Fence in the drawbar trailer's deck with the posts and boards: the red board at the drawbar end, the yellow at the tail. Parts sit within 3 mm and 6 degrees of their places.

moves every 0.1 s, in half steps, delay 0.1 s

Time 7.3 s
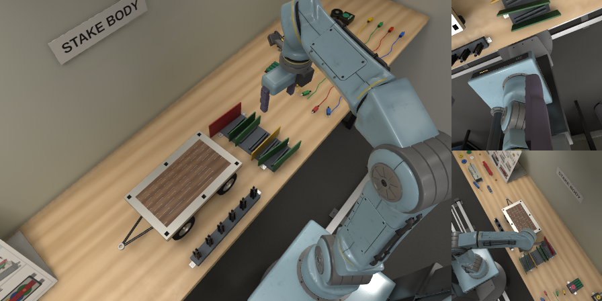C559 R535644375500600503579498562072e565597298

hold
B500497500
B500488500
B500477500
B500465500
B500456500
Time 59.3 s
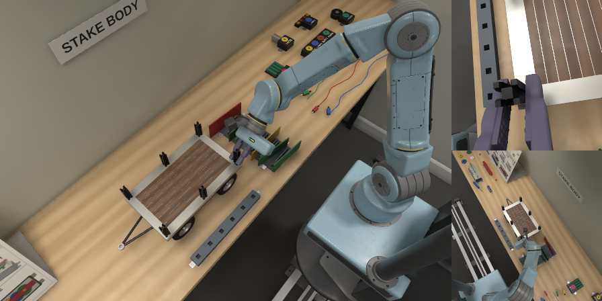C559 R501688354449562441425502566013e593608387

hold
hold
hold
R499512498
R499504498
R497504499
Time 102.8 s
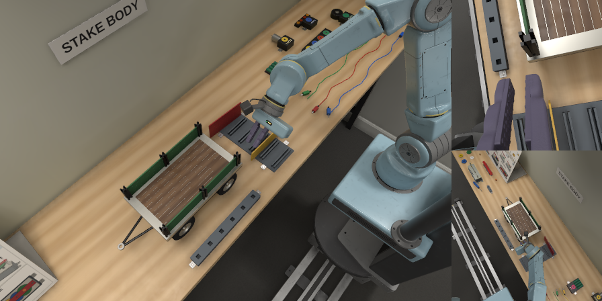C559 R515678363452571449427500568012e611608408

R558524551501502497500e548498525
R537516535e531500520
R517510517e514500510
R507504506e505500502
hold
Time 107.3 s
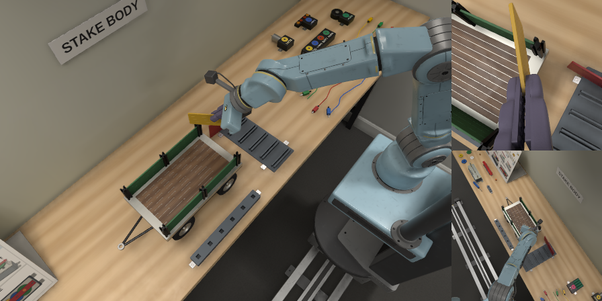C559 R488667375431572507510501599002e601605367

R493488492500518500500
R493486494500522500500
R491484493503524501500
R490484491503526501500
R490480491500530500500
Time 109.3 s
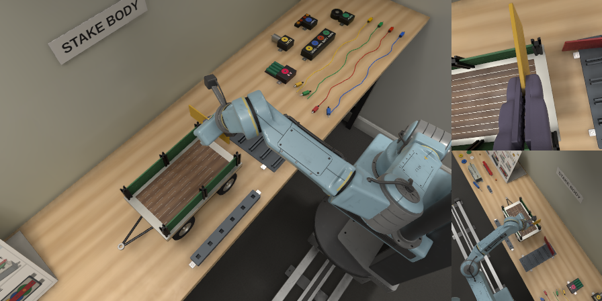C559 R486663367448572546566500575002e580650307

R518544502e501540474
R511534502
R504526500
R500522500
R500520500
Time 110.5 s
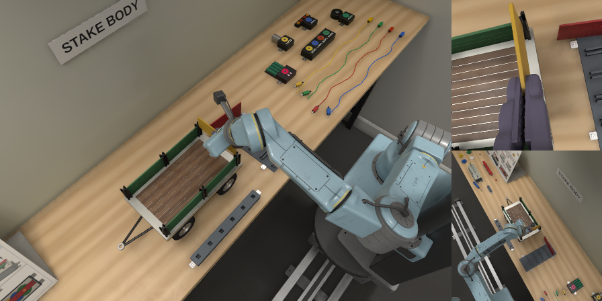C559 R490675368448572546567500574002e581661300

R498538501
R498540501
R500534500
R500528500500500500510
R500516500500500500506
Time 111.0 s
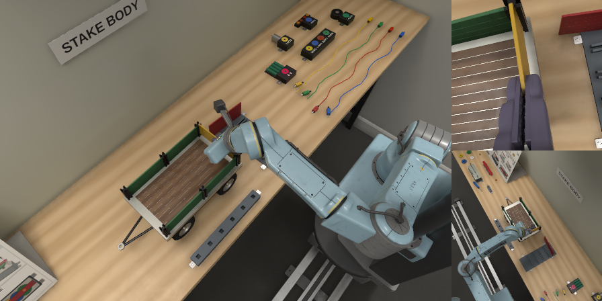C559 R489684368448572546567500574002e580666298

R500506500
R500502500
hold
hold
R503490503
R504478505500498500500
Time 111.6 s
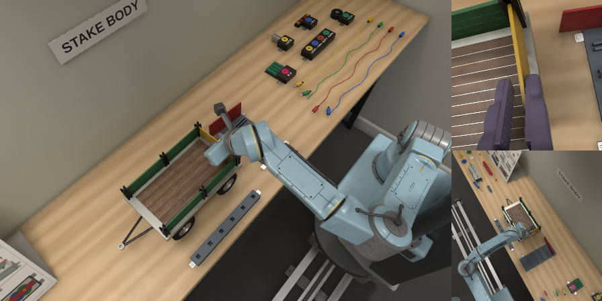C559 R489687368448572546567500574012e580667297

R504472505500488500500
R500472504500476500500
R500478511501468502500
R501490519501466502500
R503496525500464500500
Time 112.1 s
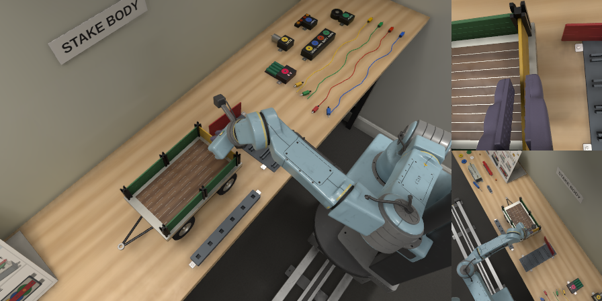C559 R490680369442572538555500584012e583657300

R504496526500462500500
R504498528500462500500
R504498528500464500500
R504498528500464500500
R504498528500462500500
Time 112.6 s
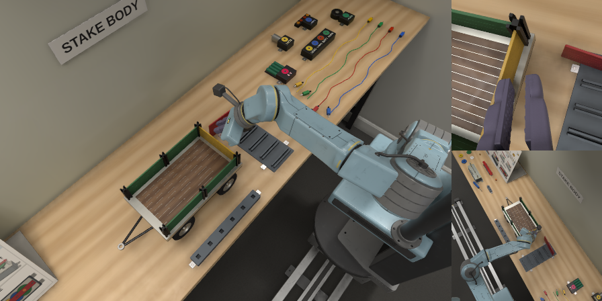C559 R491679377432571516523500597012e585638313

R504498528498462501500
R505498526498464501500
R505498526500464500500
R506498528500464500500e490472570
R506496528500462500500e488476571
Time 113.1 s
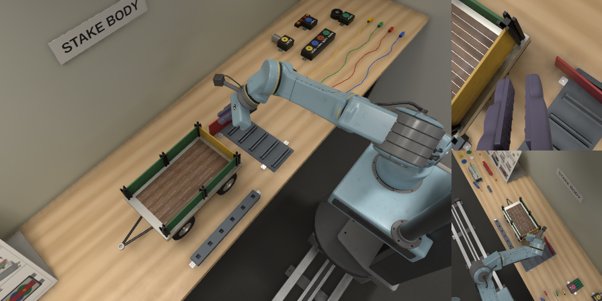C559 R492679384430571492489501599012e584624332

R506496528501462502500e488480571
R506498528499462503500
R508500527498464501500
R508496527500464500500
R507496529500464500500
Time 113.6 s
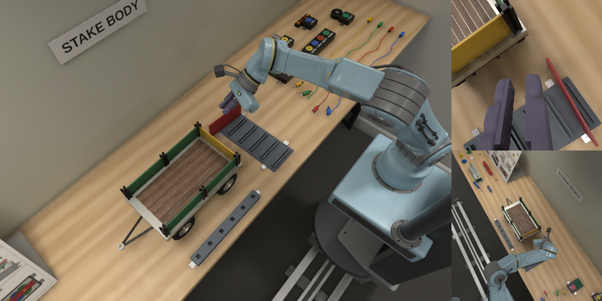C559 R494678391435570470459500591012e581619352

R506498528500464500500
R507498523500468500500
R506500515500480500500
hold
hold
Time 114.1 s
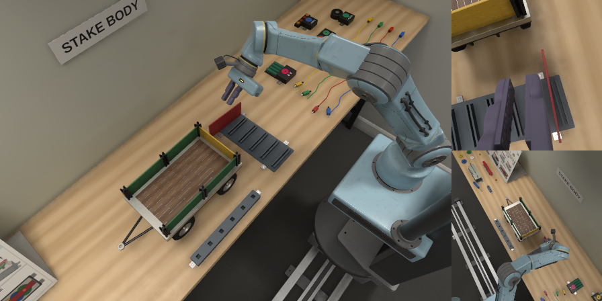C559 R496677398447570451432500573012e577620366

R498520505
R497540514
R493562522
R492574524e459538516
R493576522e460540513
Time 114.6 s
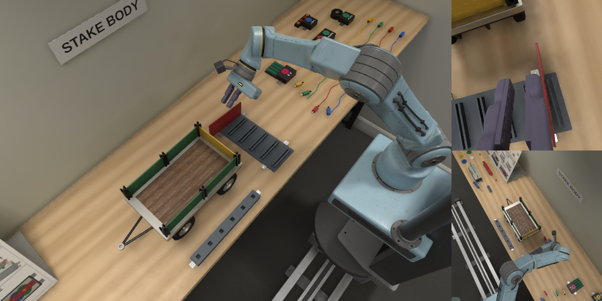C559 R495685401448570451432500573012e573623369

R496568517e466534513
R500556511
R499548503
R501532497
R505516496500500500488
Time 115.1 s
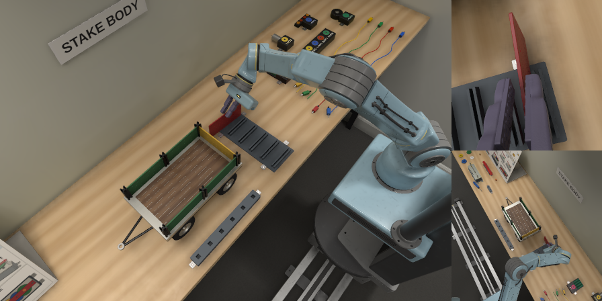C559 R494702404447570451432500573012e565631371

hold
R501500497
hold
hold
hold
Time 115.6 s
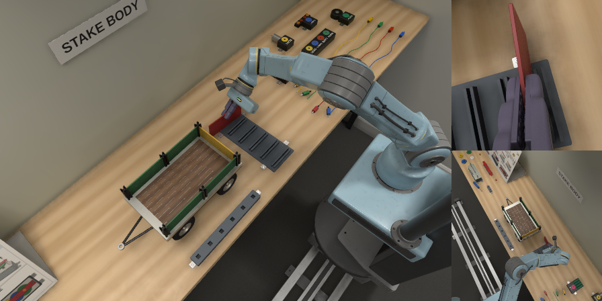C559 R494704404447570451432500573002e565632371

hold
R500480500
R502458499
R503434497500504500500
R506422493500510500500e536464478
R515418488500522500500e546458459
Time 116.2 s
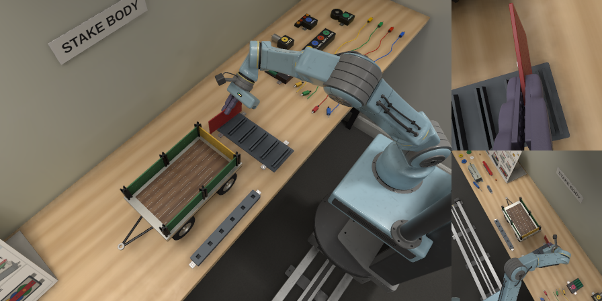C559 R495696403447570452433500574002e568628370

R522428485498534501500e554456445
R521436483498538501500
R520446486500538500500
R517454489502540499500
R515460490502540499500
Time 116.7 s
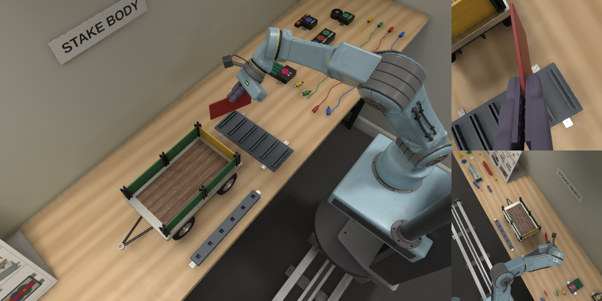C559 R500678400435569468457501590002e582617357

R512464493500538500500
R511468496501538502500
R509472496501538502500e518512433
R509474495500538500500
R509476496500538500500
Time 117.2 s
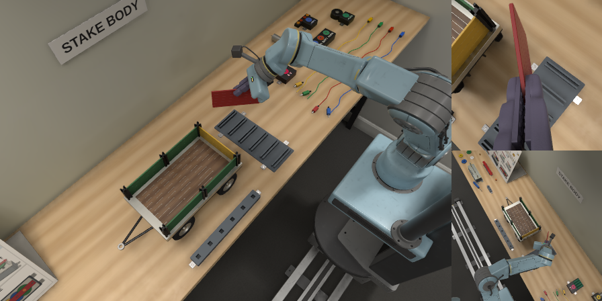C559 R503669398428569491488500599002e591616340

R510476498500540500500
R509478496502540499500
R509478496502538499500
R512478498500538500500
R512476498500540500500
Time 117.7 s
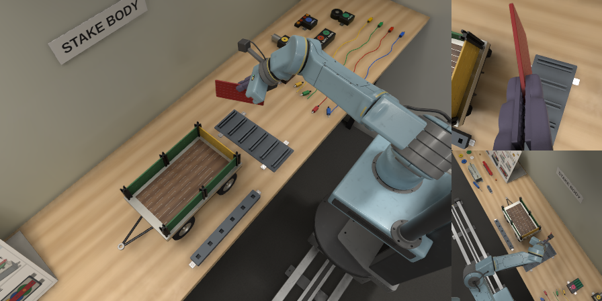C559 R506662397430570517524500597002e591625323

R509478496500538500500
R510478498500538500500
R512478498501536502500
R511482496501532502500
R506490498500520500500
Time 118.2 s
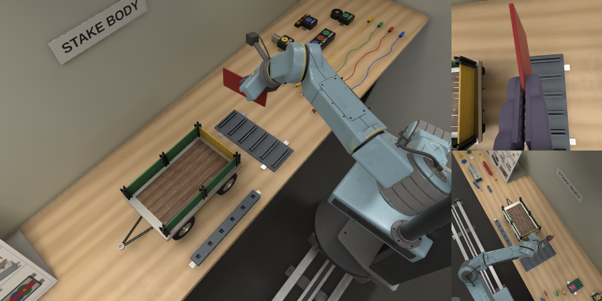C559 R509656396442569543560500580002e586638311

hold
R501500502
R500500500500500500500
hold
B500501500
B501505500
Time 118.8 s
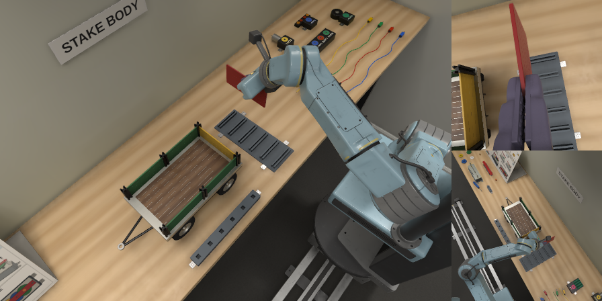C559 R510654396446569548567500574002e585642309

R499500498 B501513500
B499522500
B499531500
B501539500
B501546500
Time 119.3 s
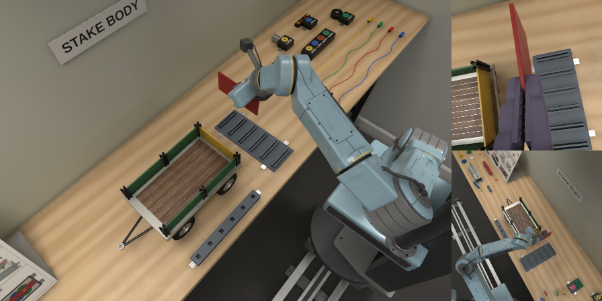C559 R503654388446569548567500575002e579642303

B500552500
B500558500
B500562500
B500566500
B500567500
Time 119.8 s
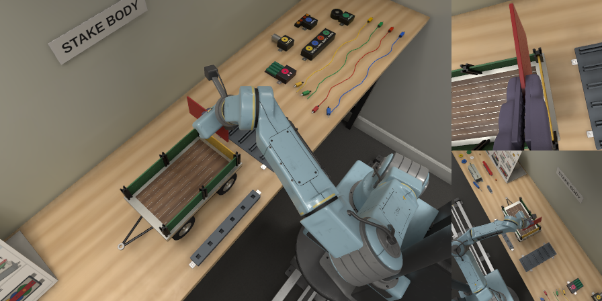C559 R482654365446569548567500575002e559642281

B500566500
B501568500
B501565500
B500561500
B500558500
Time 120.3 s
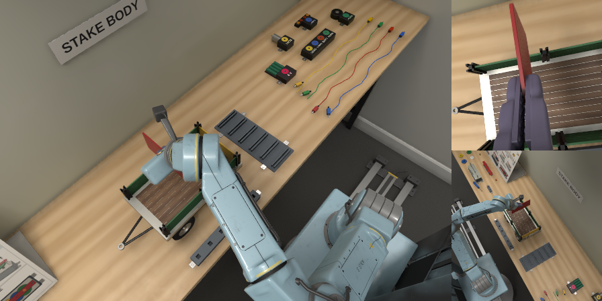C559 R458654339446569548567500574002e535642254

B500552500
B500546500
B500538500
B500531500
B500522500
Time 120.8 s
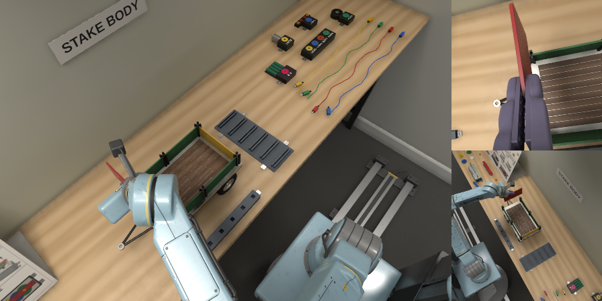C559 R441654319446569548567500575002e517642234

B500513500
hold
hold
hold
hold
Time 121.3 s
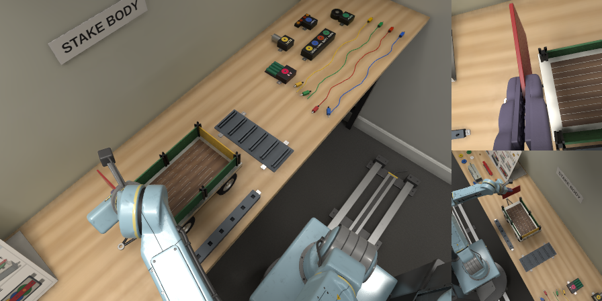C559 R439654316446569548567500575002e513642229

hold
R511516502
R523534504
R530544506
R528546506499500498500
R517540504
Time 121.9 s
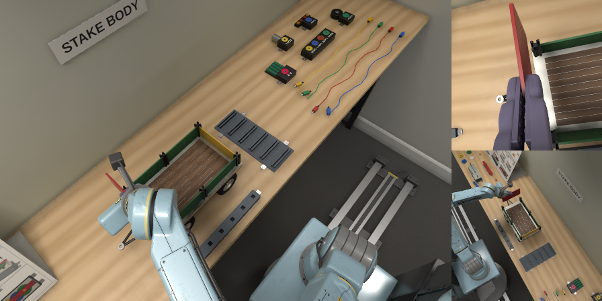C559 R442660317446569548567500575002e515643227

R507532502
R503526501
R502520499
R500512500
hold
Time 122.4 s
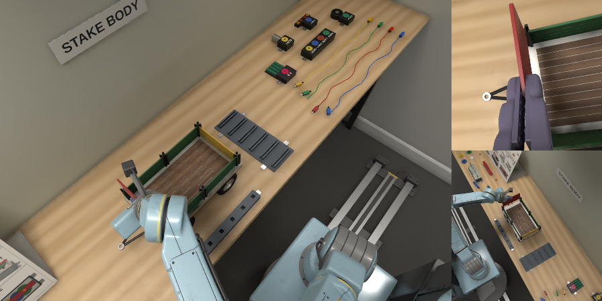C559 R445669317446570547566500575002e515646225

hold
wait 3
R501498502
hold
hold
hold
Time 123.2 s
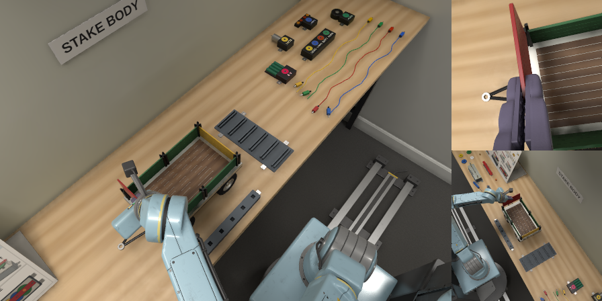C559 R445669318446570547566500575002e515646225

R500516500
R501530502
R499540503
R499540503
R500536500
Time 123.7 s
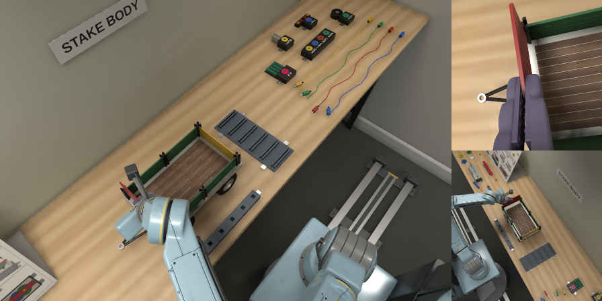C559 R445674318446570547566500575002e514648224

R500528500500500500510
R500516500500500500506
hold
hold
R500500500
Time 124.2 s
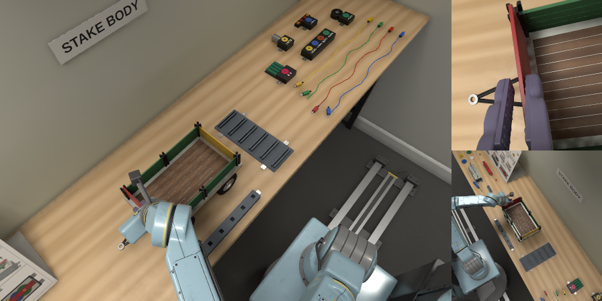C559 R445681318446570547566501575012e512651223

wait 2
R503490503
R506478504
R503466503
R502456499500500500528
R507440495
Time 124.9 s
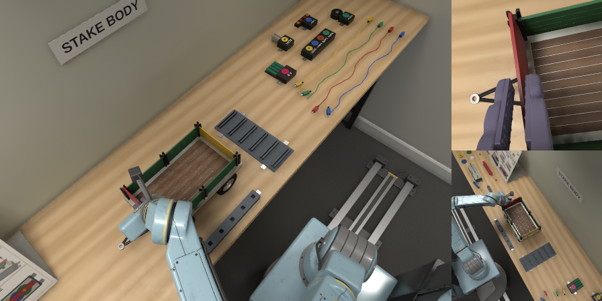C559 R445676319446570547566500575012e513648224

R513424489
R516414485
R517418483
R515434488
R510456492
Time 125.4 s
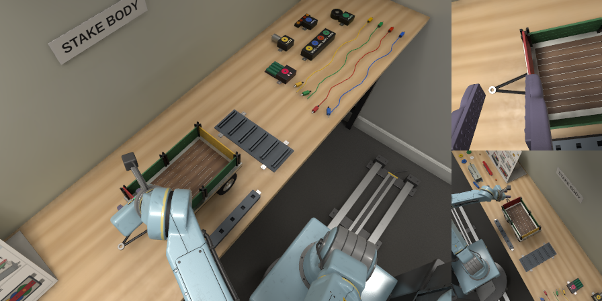C559 R449656316446570547566500575040e520640225

R503478497
hold
hold
hold
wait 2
R508494510503500497500
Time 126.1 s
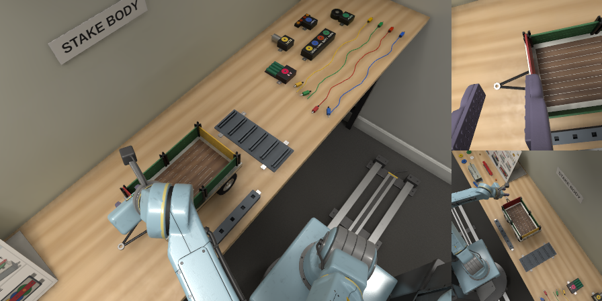C559 R450650315446570547566500575040e522638226

R516486524506500493500
R526476539511500489500
R532470550515500488500
R534468551515500488500
R531470548512500487500
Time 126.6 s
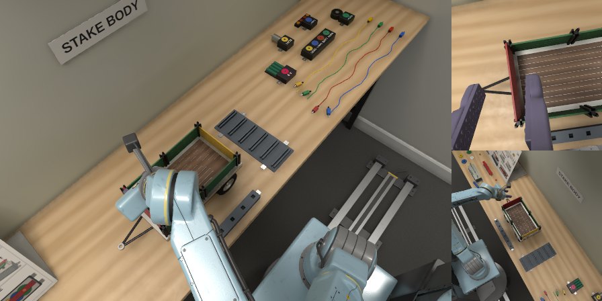C559 R455646322451569553566490575040e521635229

R524476536511500489500
R516484526509500495500e502488512
R509492514e505492507
Re501496502
hold
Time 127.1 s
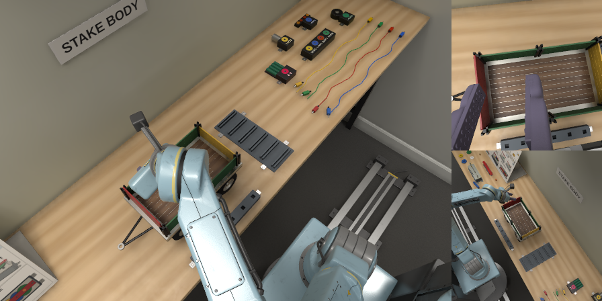C559 R461640331456568559565479573040e522630234

hold
hold
hold
hold
hold
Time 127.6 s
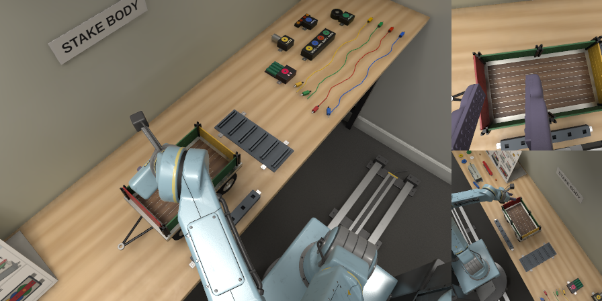C559 R461640331456568559565479573040e521630234

hold
hold
hold
hold
hold
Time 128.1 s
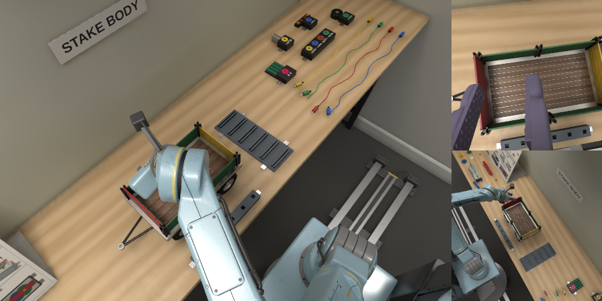C559 R461640331456568559565479573040e521630234

done
